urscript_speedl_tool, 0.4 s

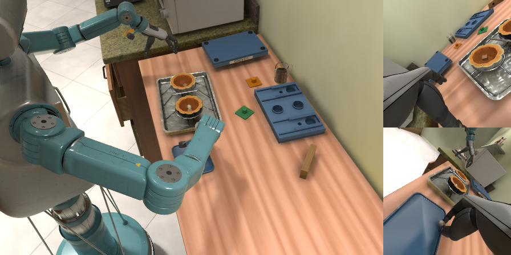R -41 937 795, 0 100 0, -12 0 99, 2, tips 15 35 124, 16 59 125, 7 44 65. L -205 868 1264, 0 100 0, -98 0 -18, 96, tips 15 17 120, 21 -107 124, 4 -111 123. Base. Camera 969, -6 72 69, 100 9 0

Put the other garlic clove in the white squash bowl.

speedl(in_tool([0.006, 0.053, -0.142, 0.00, 0.00, 0.11]), a=5) # right
rq_move(255) # right
set_thumb([0.000, -0.015, 0.005]) # right
set_index([-0.005, 0.014, 0.006]) # right
set_middle([0.000, 0.000, 0.004]) # right
speedl(in_tool([0.000, 0.000, 0.000, 0.00, 0.00, 0.00]), a=5) # left
rq_move(0) # left
set_thumb([0.000, 0.000, 0.000]) # left
set_index([0.000, 0.000, 0.000]) # left
set_middle([0.000, 0.000, 0.000]) # left
set_base([0.000, 0.000, 0.000])
